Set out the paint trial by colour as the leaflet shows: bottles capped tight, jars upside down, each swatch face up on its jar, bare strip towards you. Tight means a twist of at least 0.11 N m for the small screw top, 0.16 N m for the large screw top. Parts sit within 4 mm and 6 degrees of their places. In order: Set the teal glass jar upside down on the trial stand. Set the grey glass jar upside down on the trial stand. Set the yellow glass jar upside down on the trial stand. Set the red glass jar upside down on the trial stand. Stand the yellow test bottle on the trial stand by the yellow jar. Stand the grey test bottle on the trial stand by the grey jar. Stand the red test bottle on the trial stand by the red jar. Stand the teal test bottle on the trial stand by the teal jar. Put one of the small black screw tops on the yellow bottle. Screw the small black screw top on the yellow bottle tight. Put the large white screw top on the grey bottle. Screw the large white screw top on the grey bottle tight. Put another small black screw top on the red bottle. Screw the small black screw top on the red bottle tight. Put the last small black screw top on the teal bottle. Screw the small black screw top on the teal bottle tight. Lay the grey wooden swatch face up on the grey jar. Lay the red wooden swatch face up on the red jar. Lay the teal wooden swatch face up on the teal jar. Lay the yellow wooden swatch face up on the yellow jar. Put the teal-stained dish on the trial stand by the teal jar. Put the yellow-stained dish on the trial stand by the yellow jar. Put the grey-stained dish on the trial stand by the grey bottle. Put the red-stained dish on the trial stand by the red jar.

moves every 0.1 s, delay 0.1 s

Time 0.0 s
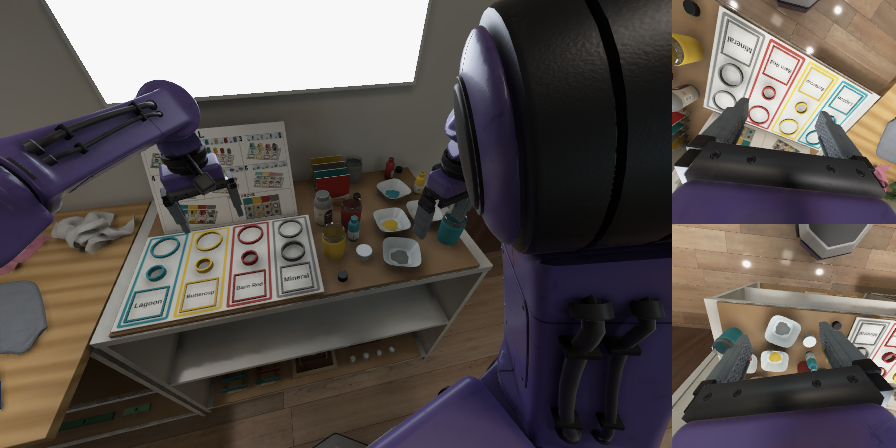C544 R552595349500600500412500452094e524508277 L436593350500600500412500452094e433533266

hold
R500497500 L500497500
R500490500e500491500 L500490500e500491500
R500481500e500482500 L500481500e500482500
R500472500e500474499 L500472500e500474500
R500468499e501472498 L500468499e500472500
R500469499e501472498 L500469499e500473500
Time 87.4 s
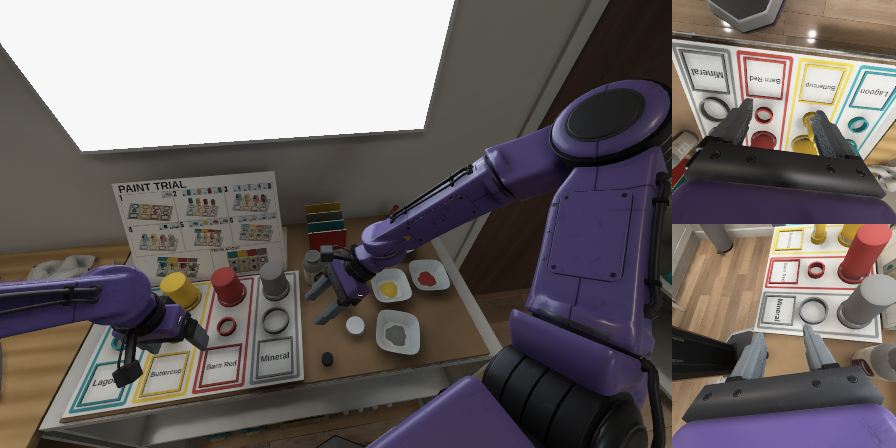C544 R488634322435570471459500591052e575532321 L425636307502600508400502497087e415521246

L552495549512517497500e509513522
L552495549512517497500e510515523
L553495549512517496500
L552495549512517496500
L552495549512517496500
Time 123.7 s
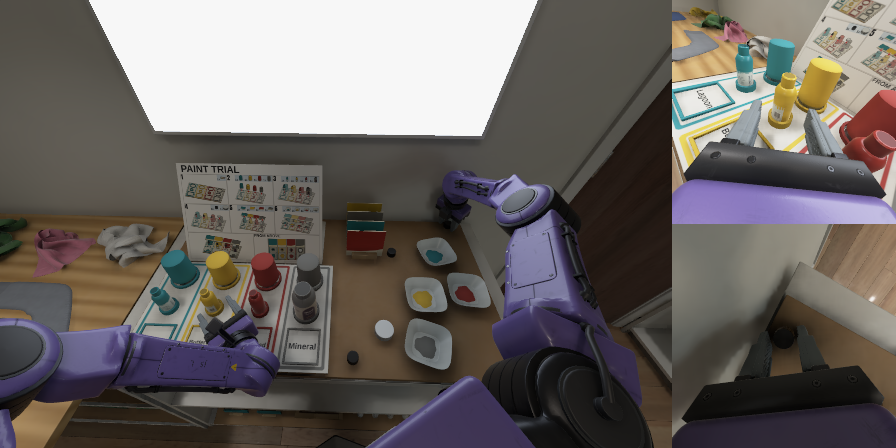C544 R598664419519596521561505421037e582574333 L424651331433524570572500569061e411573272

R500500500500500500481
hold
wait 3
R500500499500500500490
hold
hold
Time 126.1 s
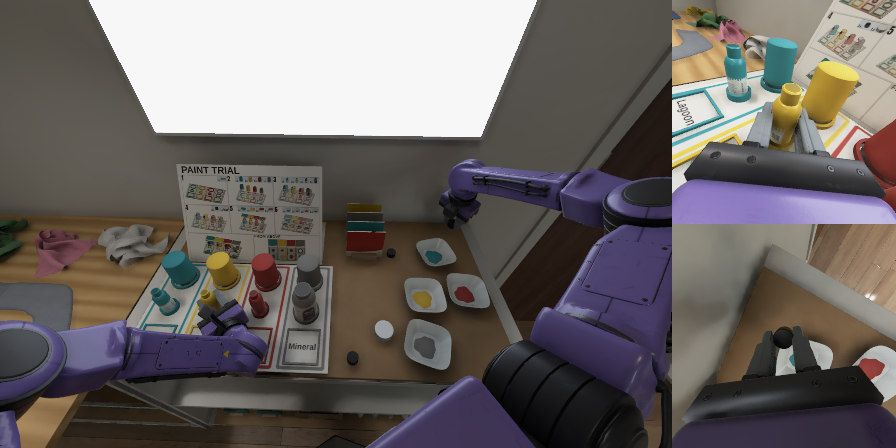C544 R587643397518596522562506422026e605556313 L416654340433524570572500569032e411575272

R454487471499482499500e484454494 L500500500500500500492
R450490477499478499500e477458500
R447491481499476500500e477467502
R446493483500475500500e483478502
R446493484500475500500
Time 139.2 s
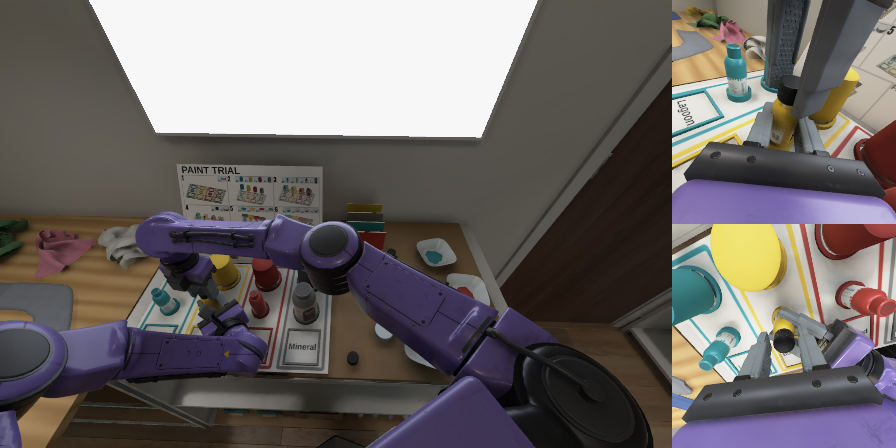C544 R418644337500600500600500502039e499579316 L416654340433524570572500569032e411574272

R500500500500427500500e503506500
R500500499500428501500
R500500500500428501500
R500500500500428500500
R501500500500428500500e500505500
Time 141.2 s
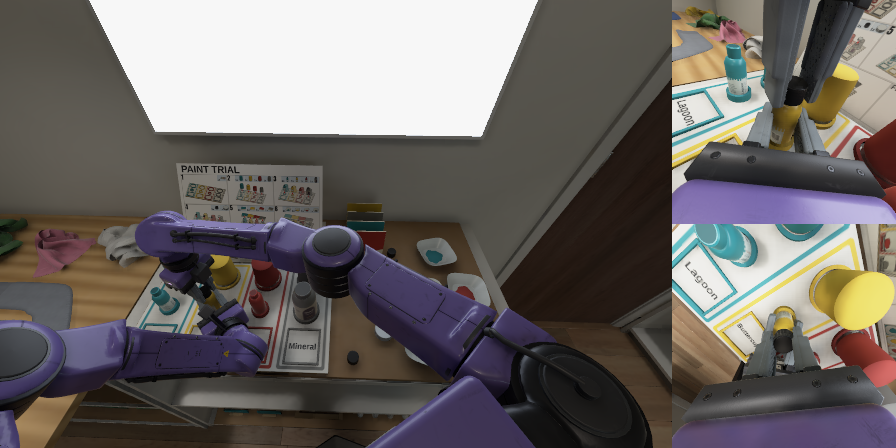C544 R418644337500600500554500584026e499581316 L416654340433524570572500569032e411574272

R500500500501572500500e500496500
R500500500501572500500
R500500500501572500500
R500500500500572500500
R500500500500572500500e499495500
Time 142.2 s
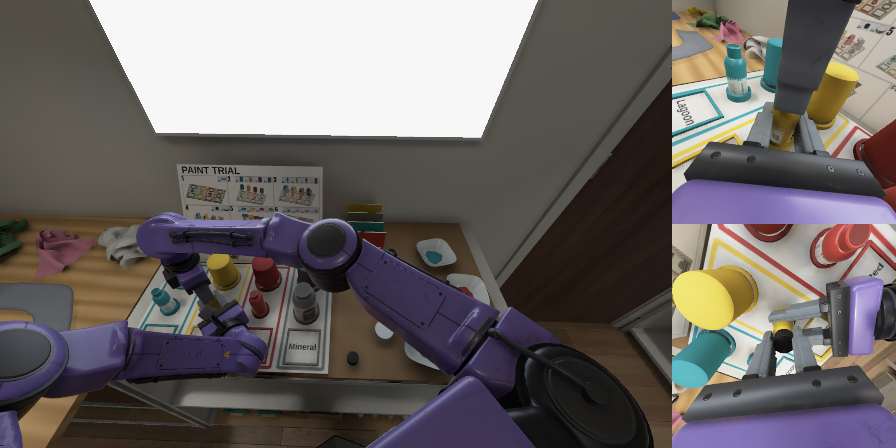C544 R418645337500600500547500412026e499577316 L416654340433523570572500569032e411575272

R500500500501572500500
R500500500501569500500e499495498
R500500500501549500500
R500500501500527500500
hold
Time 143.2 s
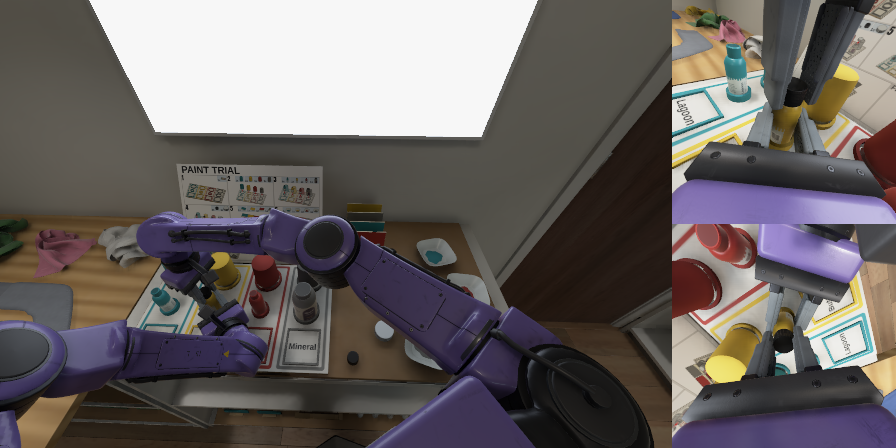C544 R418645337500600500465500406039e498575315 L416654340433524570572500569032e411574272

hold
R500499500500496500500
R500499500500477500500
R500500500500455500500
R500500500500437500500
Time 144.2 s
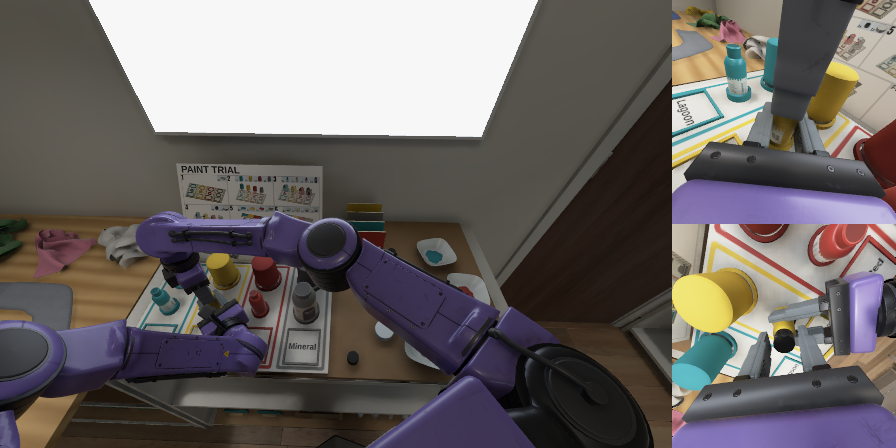C544 R418645337500600500576500435039e498577316 L416654340433524570572500569032e411574272

R500500499500428500500
R500500500500428500500
R500500500500428501500
R500500500500431501500
R500500499500451500500e501505500
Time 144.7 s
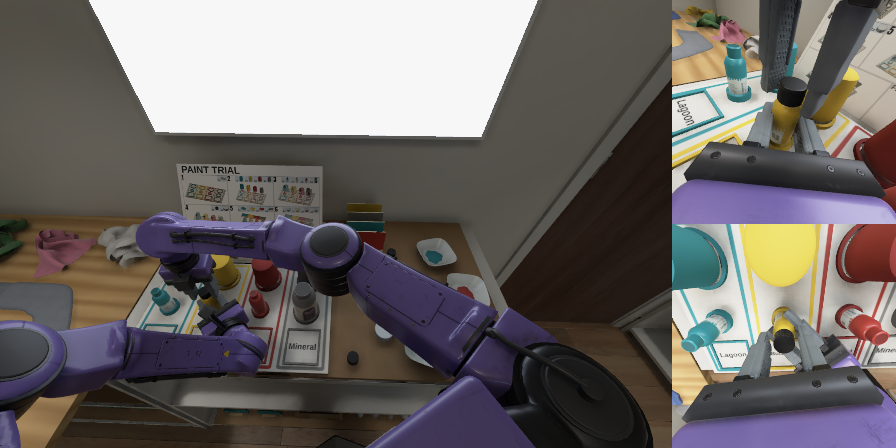C544 R418645337500600500595500532039e499580316 L416654340433524570572500569032e411574272

R500500500500473500500
hold
R500500500500498500480
hold
hold
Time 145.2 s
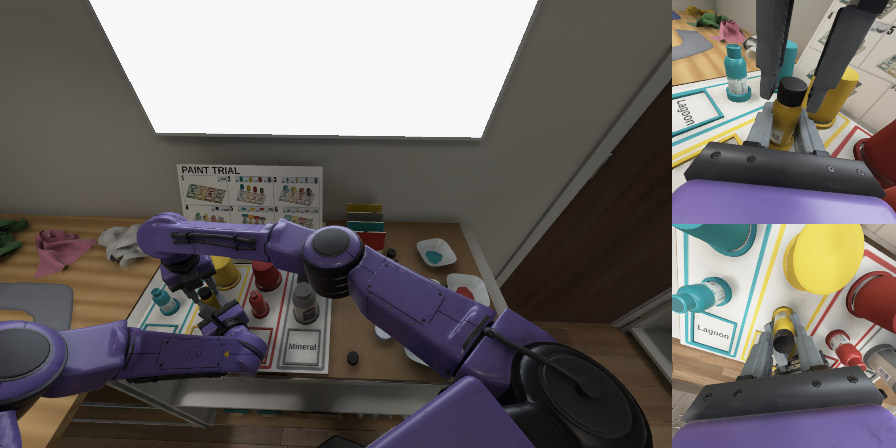C544 R418645337500600500584500554026e499581316 L416654340433524570572500569032e411575272

hold
R500500500500504500500
R500500500500523500500
R500500500500546500490
R500500500500563500500
R500500500500570500500e501496501
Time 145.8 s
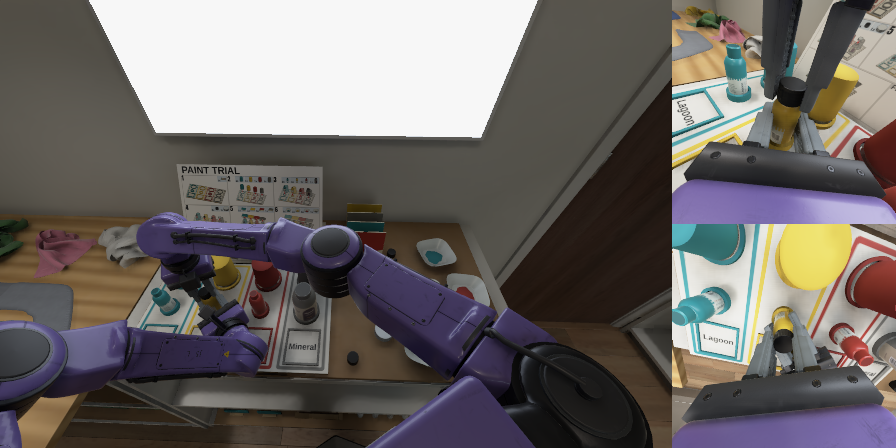C544 R418645337500600500597500526026e499580316 L416654340433524570572500569032e411575272

R500500500500571500500
R500500500501572500500
R500500500501572500500
R500500500501573500500e500495500
R500500500500573500500
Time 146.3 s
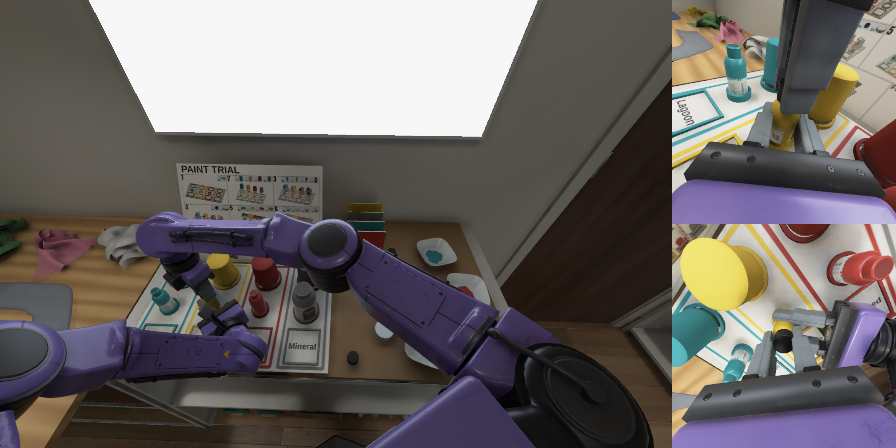C544 R418645337500600500572500431026e498577316 L416654340433524570572500569032e411574272

R500500500500572500500
R500500500500572500500
R499500500501569500500e499493498
R500500500501550500500
R500500500500528500500
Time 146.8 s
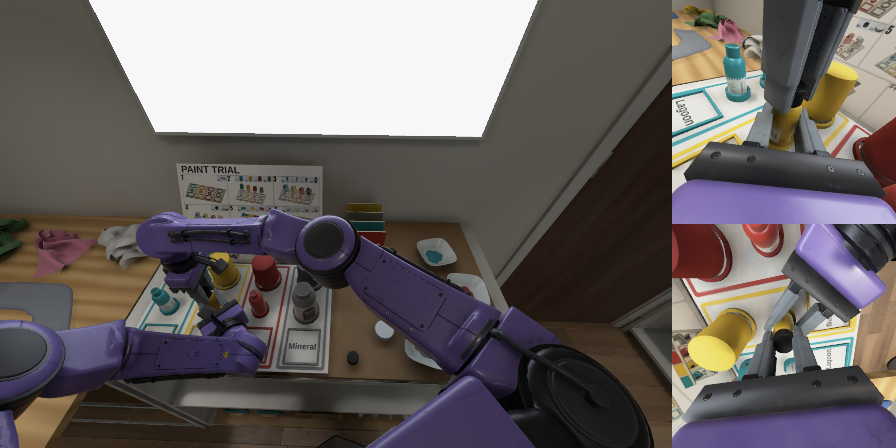C544 R418645337500600500480500402027e498574315 L416654340434524571573500568032e411574272

R500500500
hold
hold
hold
R500500500500501500513 L500500500500499500525
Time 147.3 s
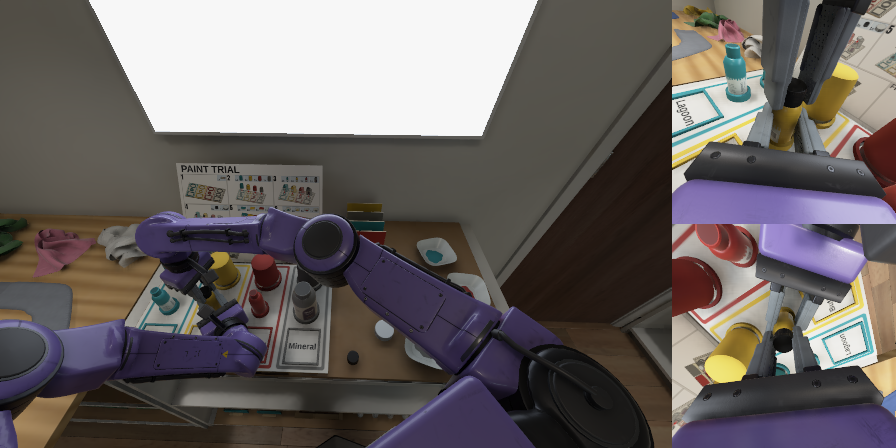C544 R418645337500600500466500406026e498574315 L416654340433524570573500569032e411574272

hold
hold
hold
R500495500500497500500 L503499497
R500488500500490500500 L507497492
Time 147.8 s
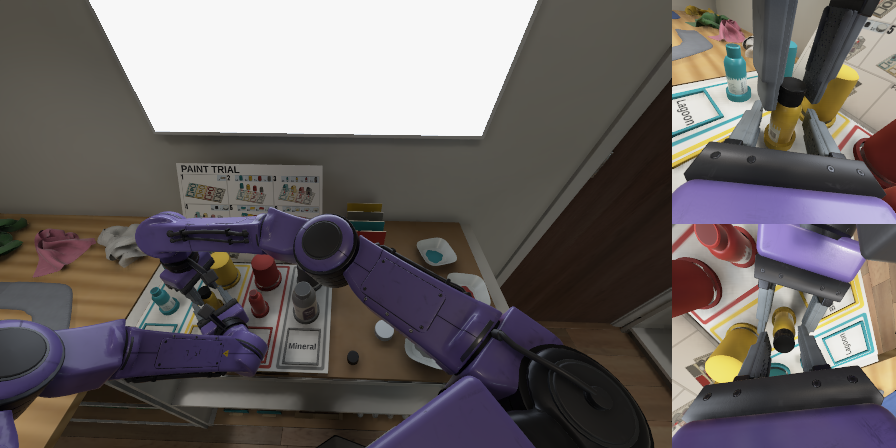C544 R418644337500600500465500406039e498574315 L416654340433524570572500569057e411574272

R503479500500484500500 L514494485
R509474499500481500500 L519492480
R522473497500485500500e529479526 L520492479
R540477495500493500500 L518494482
R555482493500501500538 L512496488e499501499
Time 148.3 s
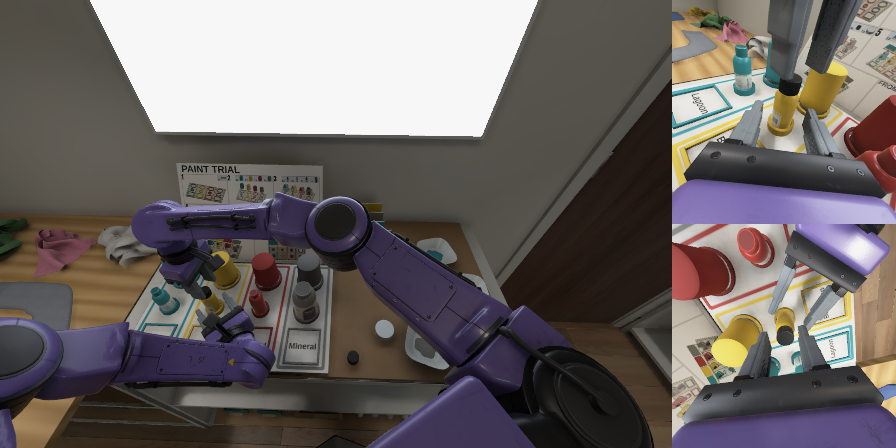C544 R424636336500600500485500401039e506567322 L423651333433524570572500569057e412573272

R564484492500505500500
R568485491499507500500 L502499498
R568485491499507499500e566475521
R568486491499508499500e565479515
R568488490499508499500e565483510
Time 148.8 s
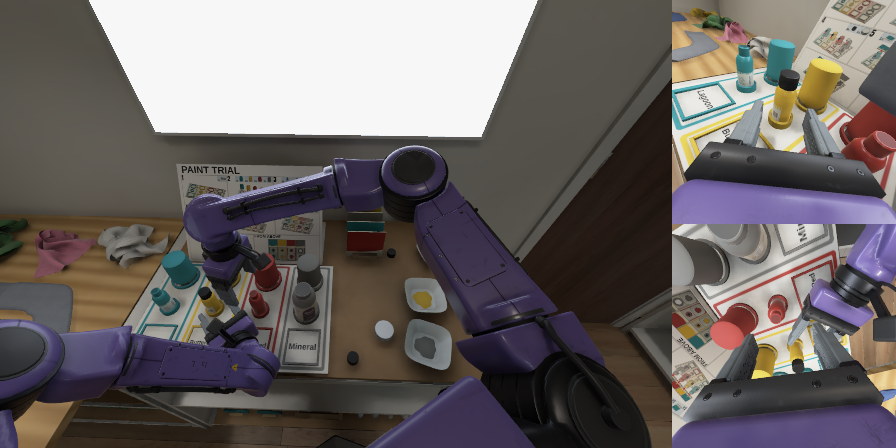C544 R451629333499600501477500403077e533555334 L424651331433524570572500569057e411574272

R569492491499508499500e565486505 L503494500500501500500
R569498491499507499500e565492502 L508483499500502500500
R568506491499507499500e564499499 L515468499499504499500
R567514490499507499500e562505496 L521455499498505499500
R565522491500508499500e559510493 L526445499497507499500
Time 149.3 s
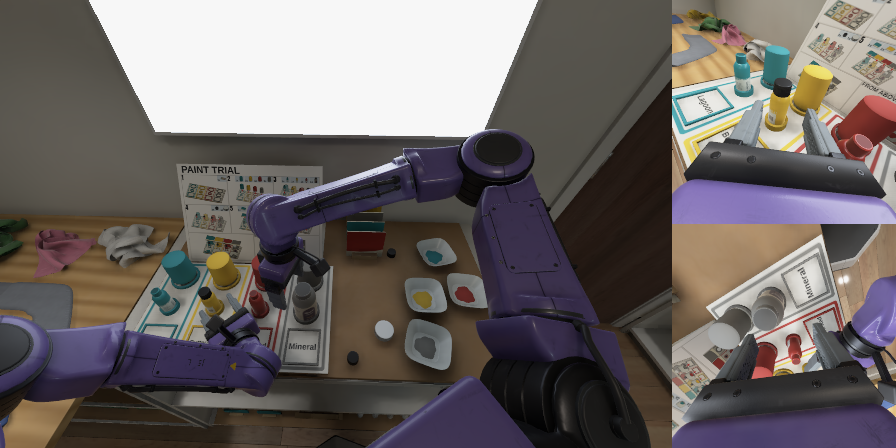C544 R479629330499600500467500405077e561552336 L428643331436525572575500567057e410567271

R563529491500508499500e557516491 L528440498497507499500
R561533492500508499500e556520488 L531438498497508499500
R560535492499507499500e557523484 L533439498498508499500
R560534492499507499500e556527479 L539445498497510499500
R560534492499507499500 L547453496497512499500
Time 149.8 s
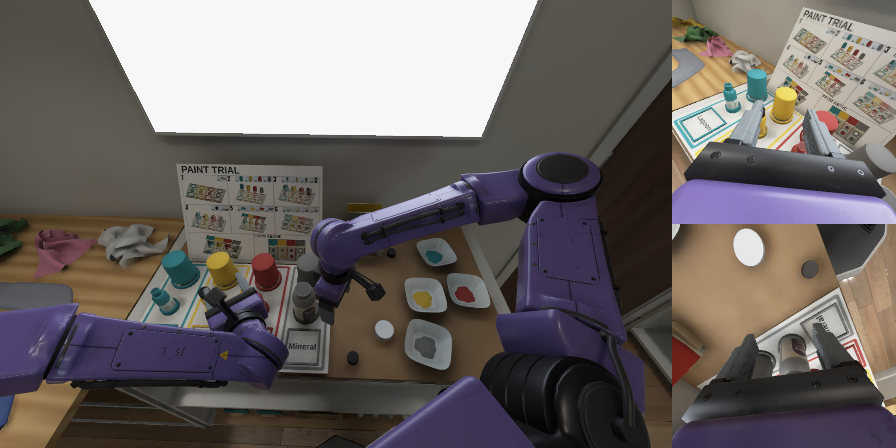C544 R505642327499600500458500409077e585561330 L441618330445530578582502557057e409550266

R559534492500507499500 L555470495496514498529e511485500
R557533492500507499500 L561493494497516498500e519499510
R550529493500506500500 L559518494497515498500e524514518
R539522494500504500500 L553538494498514498500e529525523
R525515496500503499500 L544551494498512498500e530531523
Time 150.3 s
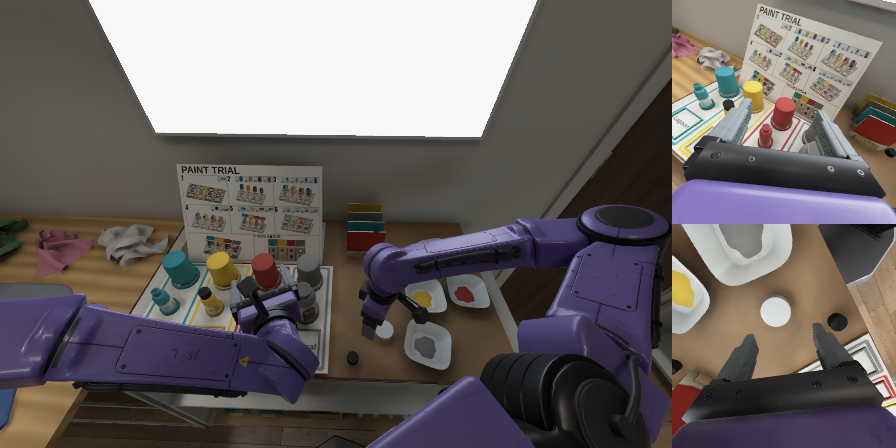C544 R527655325499600500450499414077e606573315 L465616328463535586592502539086e416550270

L537558494499510498500e529535521
R504503500 L532561494499509499500e531538519
L529561495499508499500e531539516
L526553496499507499500e522539511
L521541496499506499500e510539506
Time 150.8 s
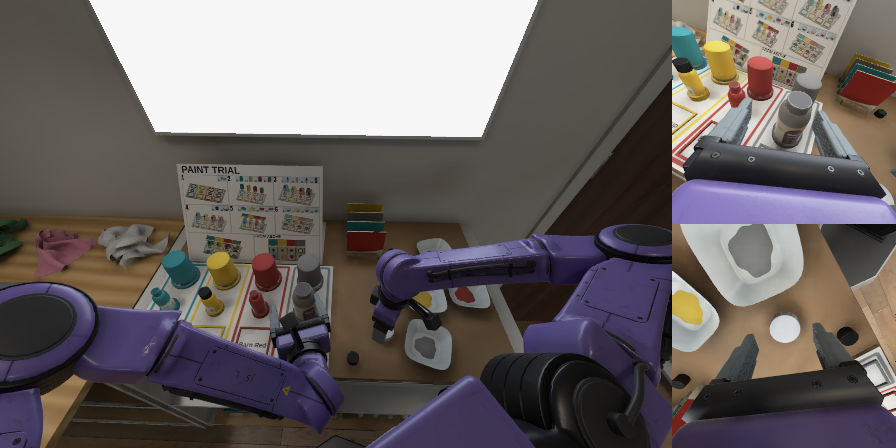C544 R530657324500600500448500414077e609575312 L479640326474537589596501527086e429566278

L513527496499504499500e500532502
L506514498e498518501
L501506499
hold
hold
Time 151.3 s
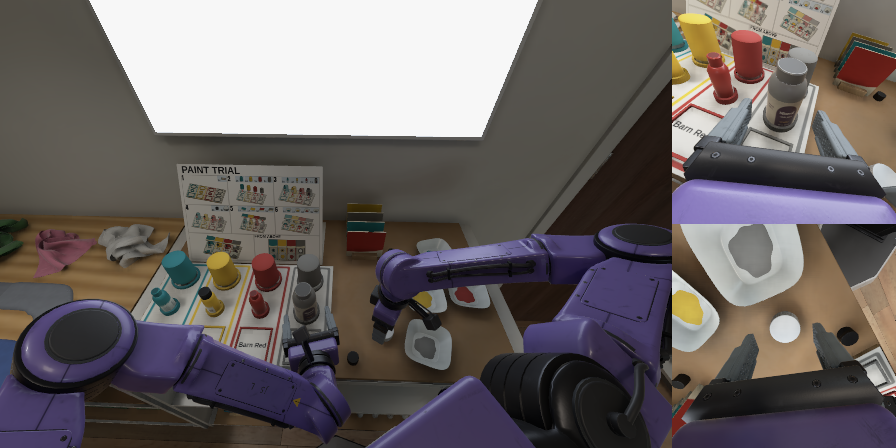C544 R530657324500600500448500414077e609575313 L482647326478537590597500524086e429574278

hold
R500509499
R499518498
R499525498
R500525499
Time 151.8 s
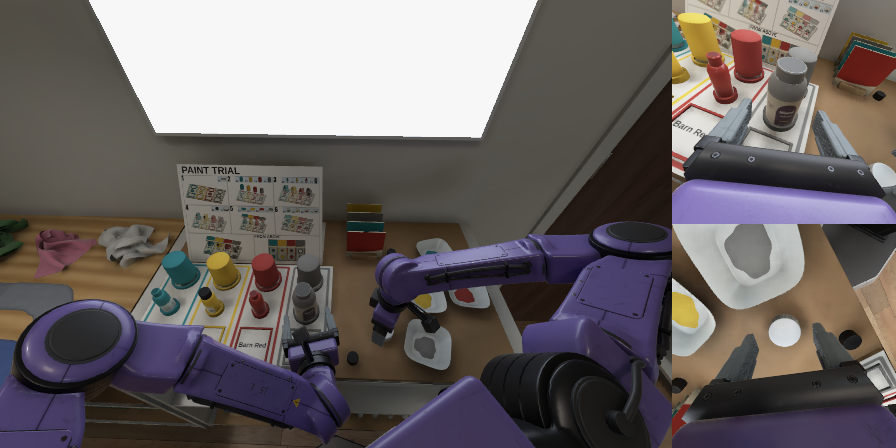C544 R530661324501600500448500414077e607575315 L482647326478537590597500524086e429574278

R500517499
hold
hold
hold
R500500500500500501462
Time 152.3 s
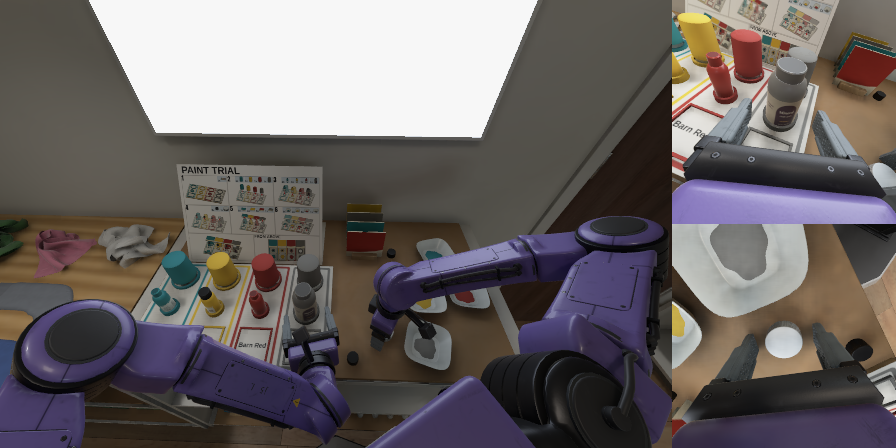C544 R530666324500600500448500414077e605575317 L482647326478537590597500524086e429574278

hold
hold
hold
hold
R500500500500500499492
hold
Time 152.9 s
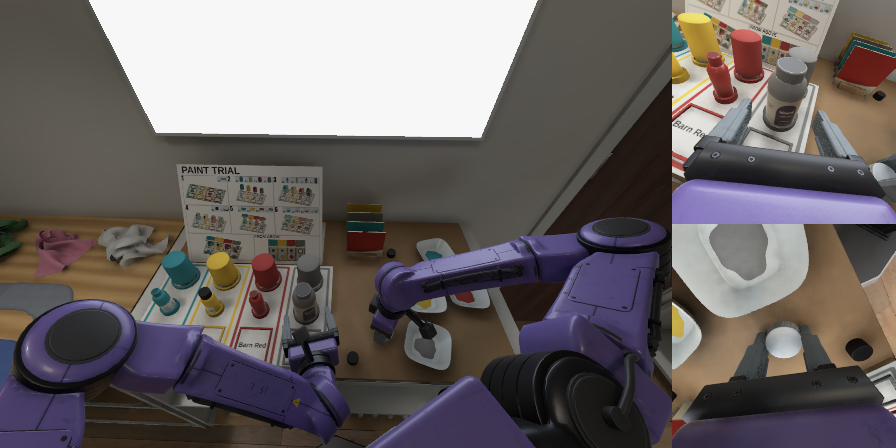C544 R530666324500600500448500414046e606575316 L482647326478537590597500524086e429574278

hold
hold
R500489500 L498503508
R498476500500499500500 L496506517
R491462502500495501500 L494510526
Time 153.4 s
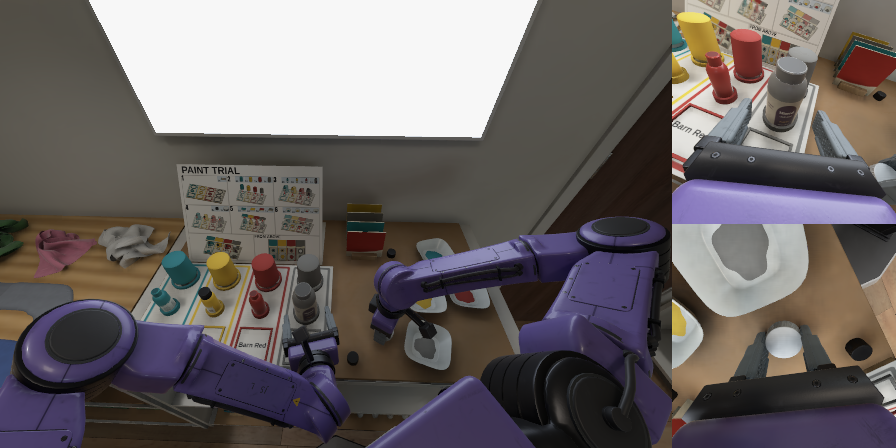C544 R530663324500600500448500414046e607575315 L482648328478537590597500524086e430574278

R482454505500491500500 L493512529
R472450507500486500500 L493512529e501503501
R465448509500482500500 L493510525e498509500
R460448510500480500500 L495507516e495510499
R458449510500479500500e464470526 L497503508500500500464
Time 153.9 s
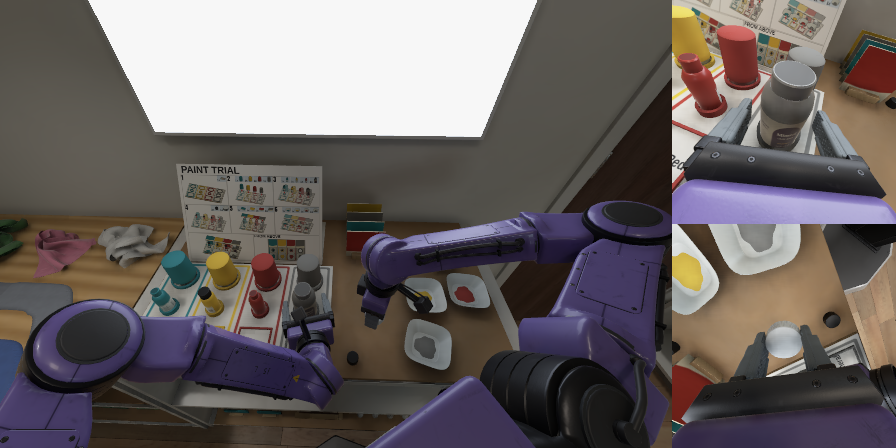C544 R519642326500600500466500406046e601567320 L479652338477537590597500524086e430575278

R455452511500478500500
R452458511500478500500
R447467514500478500500
R443476515500478501500
R441488515500479501500
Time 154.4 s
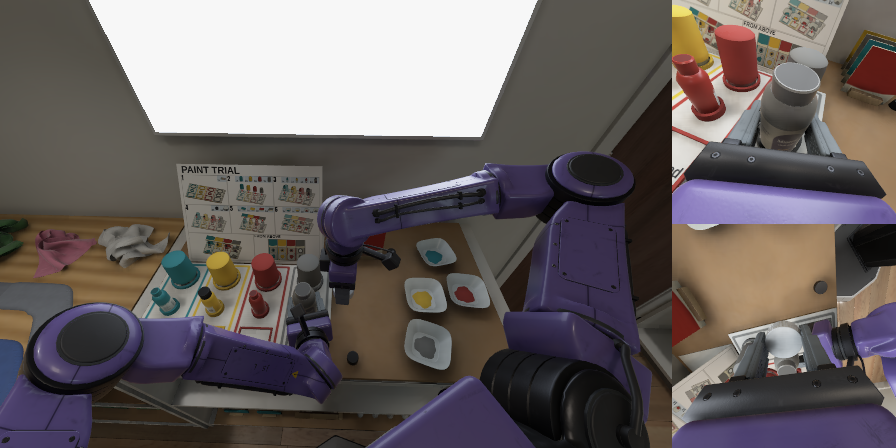C544 R499626332501600500497500400046e581554331 L479653339477537590597500524059e430576278

R443496514500480501500e445495517
R453501512500484501500e454501513
R464502509500485501500e467505509
R480501506500471501500e483509506
R491501503501452501500e494514505
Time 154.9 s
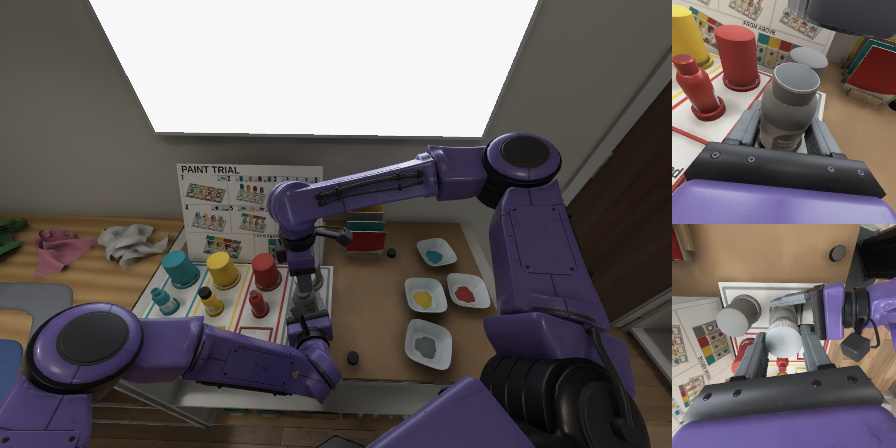C544 R480625336500600499525499403046e563553336 L479652339477537590597500524058e430576278

R498501501501436501500e502519505
R501502500500434500500
R501508500500452500500
R501514500500474500500
R500517500e500512502
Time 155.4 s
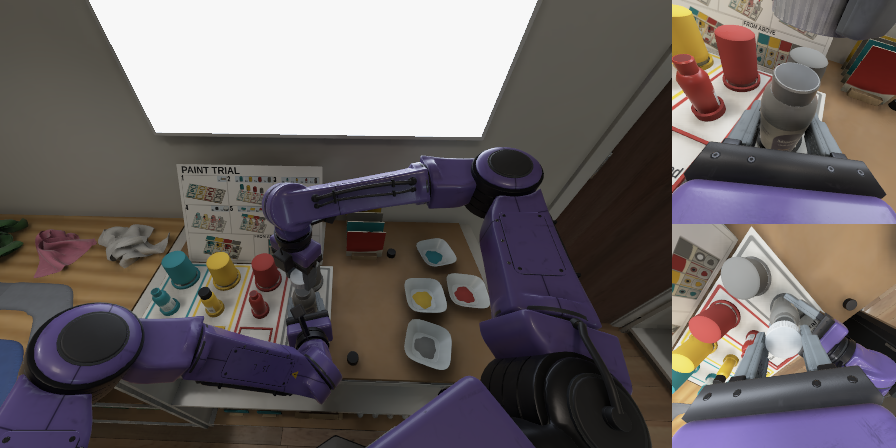C544 R480627336500600500585500447046e563560337 L479653339477537590597500524058e430576278

R500516500e499511502
R500511500
hold
hold
hold
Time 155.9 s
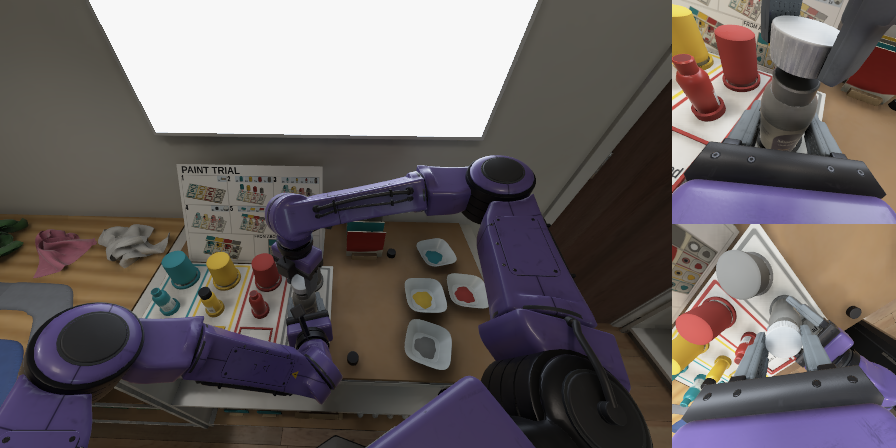C544 R480632336500600500585500448046e563563338 L479653339477537590597500524058e430576278

hold
R500504498
R501508497
R501512497
R500511499
R500508500
R500504500
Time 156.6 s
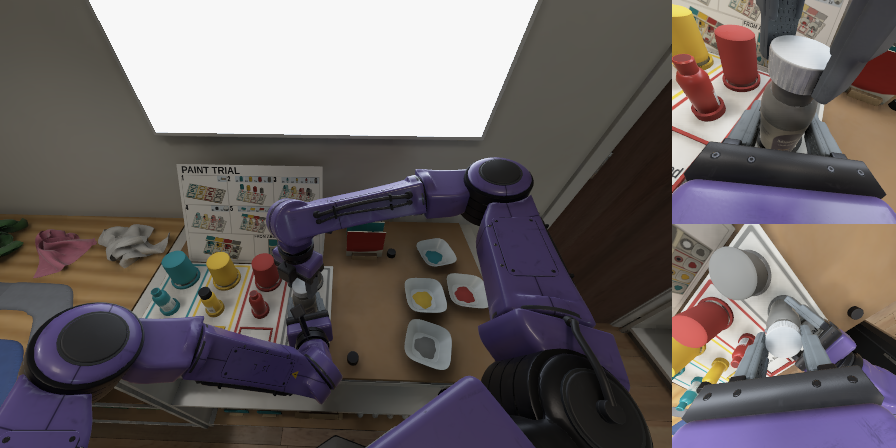C544 R480635336500600500585500448046e562565338 L479653339477537590597500524058e430576278

hold
hold
hold
R500503500
R500506500500503500500
R500506500500523500500e498499500
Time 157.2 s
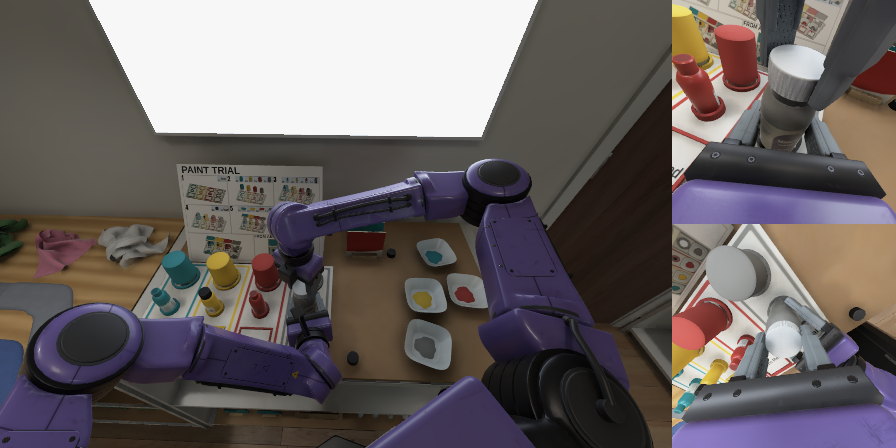C544 R480637336500600500585500448046e562565338 L479653339477537590597500524058e430576278

R500503499500545500500e497492499
R500501500500563500500
R500501500500570500500e496485498
R500501500500572500500
R500501500500572500500e495484497
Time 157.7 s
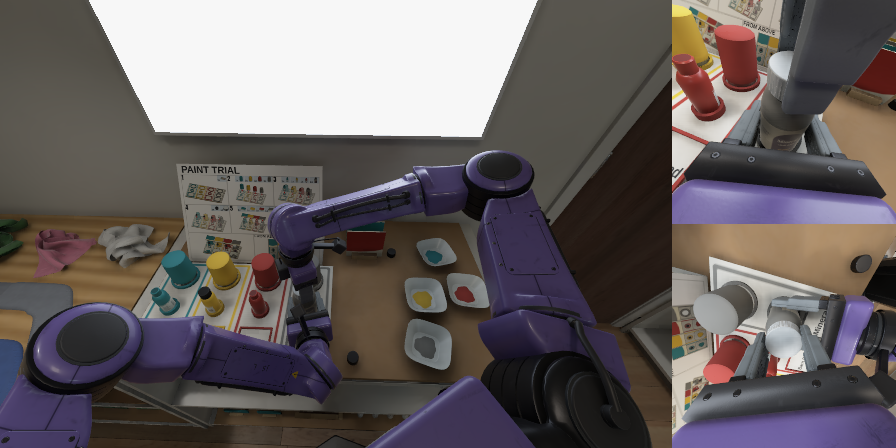C544 R480637336500600500521500402046e561560338 L479653339478537590597500524058e430576278

R500501500500572500500
R500501500500572500500e494483496
R500501500500572500500
R500501500500573500500e492481495
R500501500500572500500
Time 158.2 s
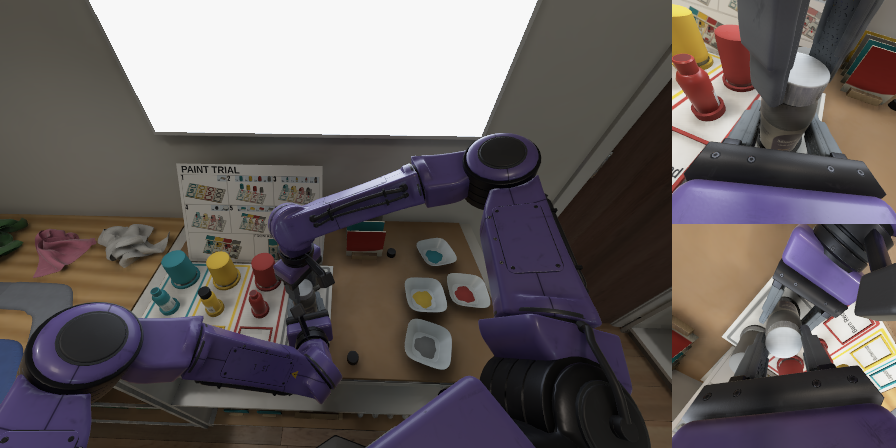C544 R480637336500600500427500432046e558552336 L479652339478537590597500524058e430576278

R500501500500572500500e491481494
R500501500500572500500
R500501500500572500500e489480492
R500501500500572500500
R500501500500572500500e486478490
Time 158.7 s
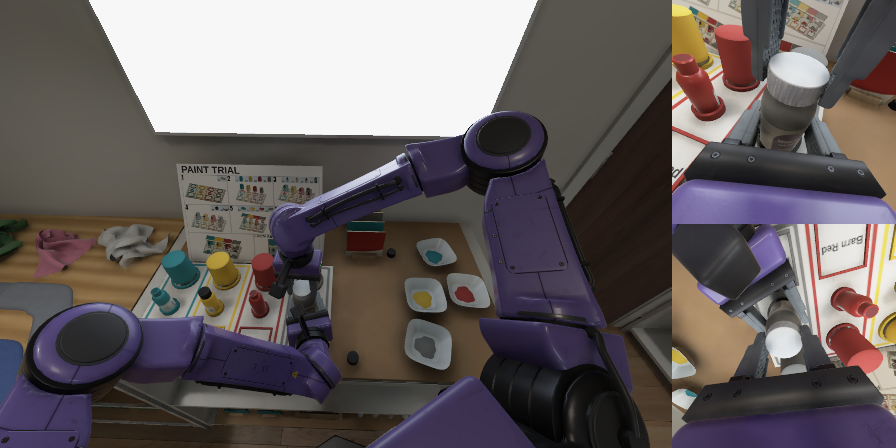C544 R480637336500600500404500529046e554543332 L479653339478537590597500524058e430576279

R500501499500572500500e480471484
R500501499500569500500e471463476
R500501500500549500500e473467477
R500501500500527500500
hold
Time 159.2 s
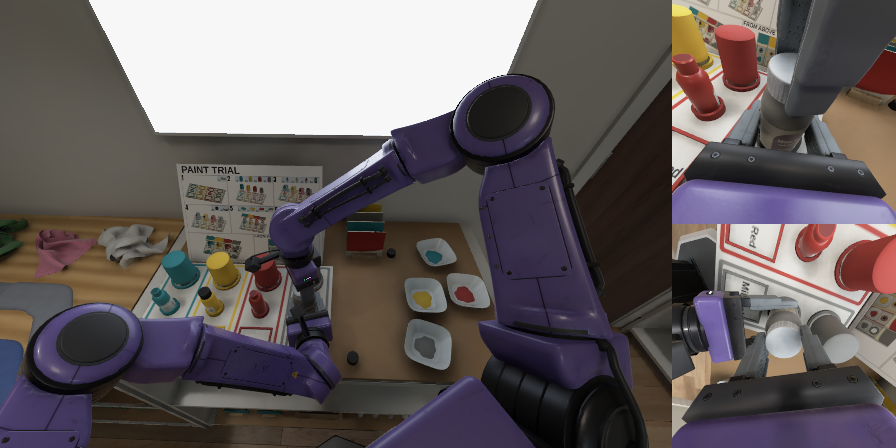C544 R480637336500600500457500590046e545531325 L479653339478537590597500524058e430576279

hold
hold
R500501500500500500513
hold
hold
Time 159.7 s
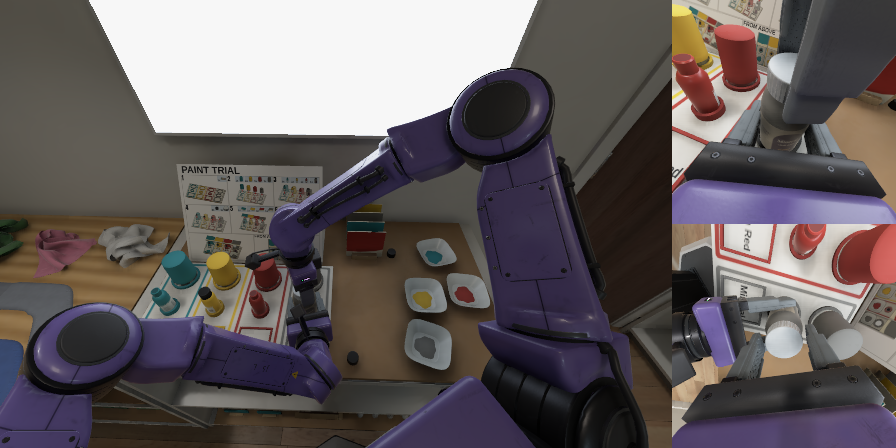C544 R480638336500600500460500591059e545530324 L479653339478537590597500524058e430576278

hold
R500500499500495500500
R500500500500476500500e501501500
R500500500500454500500
R500500500500437500500e513515512
R500500499500430500500
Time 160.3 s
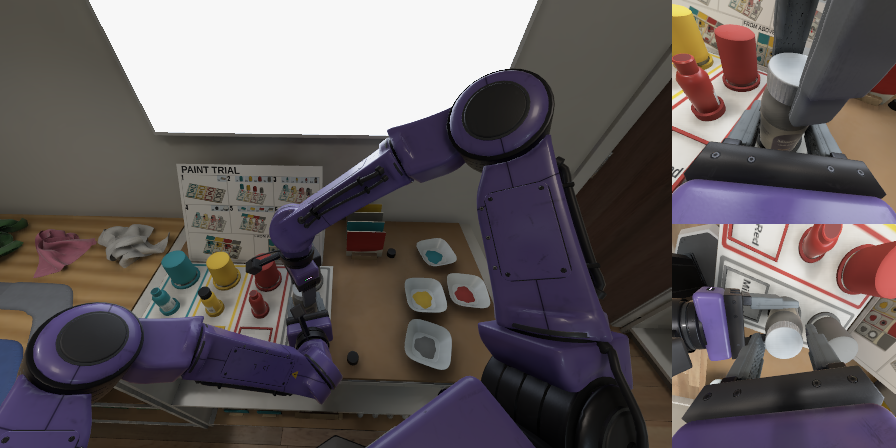C544 R480637336500600500434500575059e546532326 L479652339478537590597500524058e430576278

R500500500500428500500e519525517
R500500500500428500500e518525515
R500500500500428500500e517527514
R500500500500428500500
R500500500500428500500e513525511
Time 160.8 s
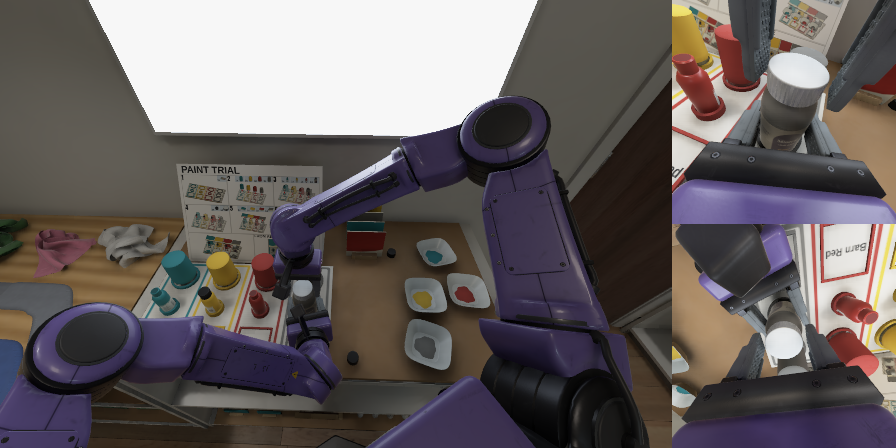C544 R480638336500600500402500481059e554542332 L479652339478538590597500524058e430576278

R500500500500428500500
R500500500500428500500e511524509
R500500500500428500500
R500500499500428500500e509522507
R500500500501428500500
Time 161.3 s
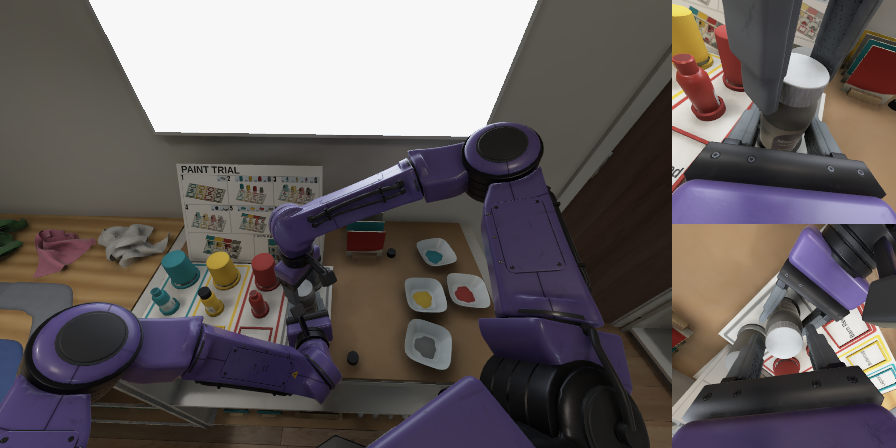C544 R480637336500600500467500406059e558551336 L479652339478538590597500524058e430576278

R500500500500428500500e508520505
R500500500500428500500
R500500500500428500500e507520504
R500500500500428500500
R500500499500428500500e506519503
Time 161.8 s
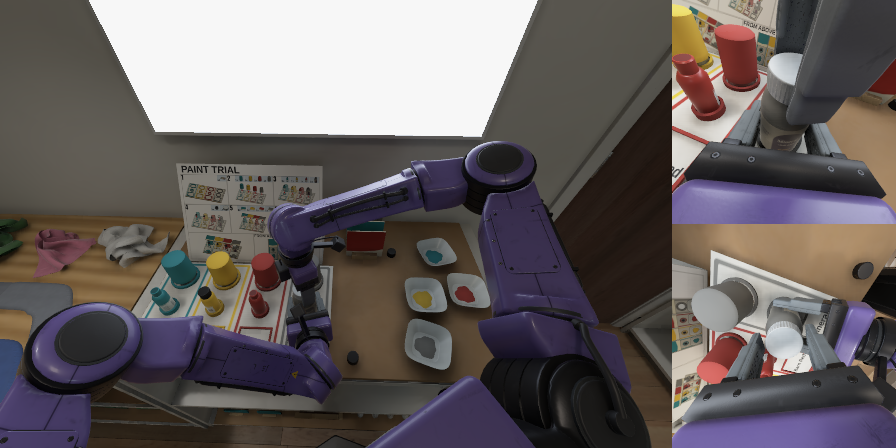C544 R480637336500600500564500424059e561559337 L479652339478538590597500524058e430576278

R500500500500428500500
R500500500500428500500e505518502
R500500500500428500500
R500500500500428500500e504519502
R500500500500428500500
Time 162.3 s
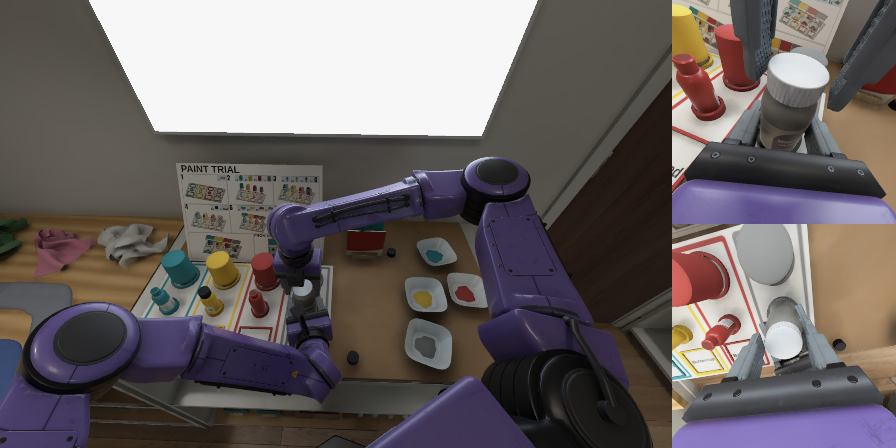C544 R480637336501600500599499517059e562566338 L479652339478538590597500524058e429576278

R500500500500428500500
R500500500500432501500e504514500
R500500500500451501500
hold
R500500500500491500500
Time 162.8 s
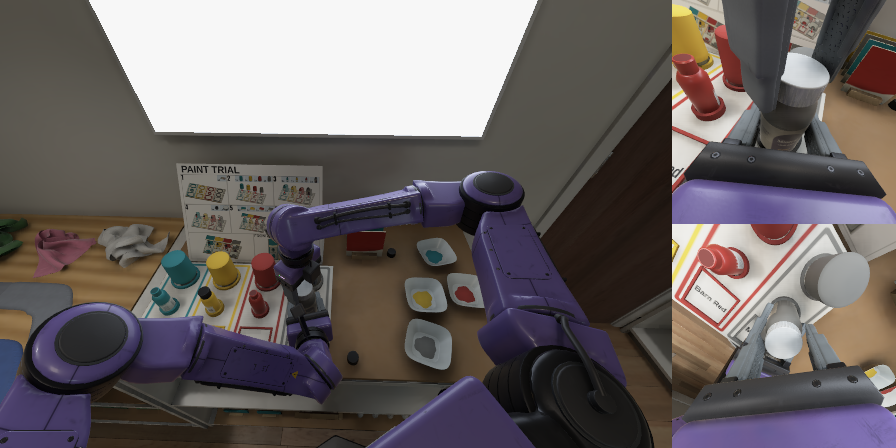C544 R480637336500600500547500588059e563571339 L479652339478537590597500524058e429575278

R500500499
hold
hold
R500500500500500500480
hold
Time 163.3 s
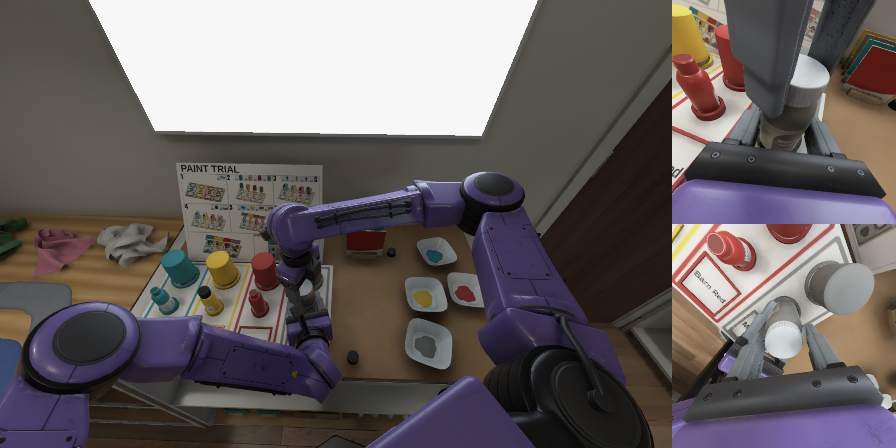C544 R480637336500600500543500590046e563571339 L479652339478537590597500524058e429575278

hold
hold
R500500500500513500492
R500500500500535500500e499495500
R500500500500556500500
R500500500500567500500
